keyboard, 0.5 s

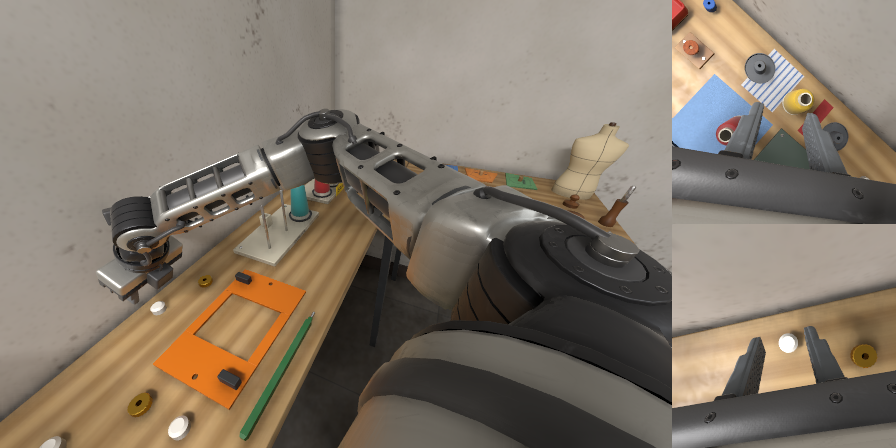R -366 389 328, -46 87 20, 39 0 92, 42. L -476 239 -167, -47 88 -6, -12 0 99, 42. Base. Head -52 36. Camera 1242, 0 59 81, 100 0 0

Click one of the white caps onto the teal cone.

R> f20
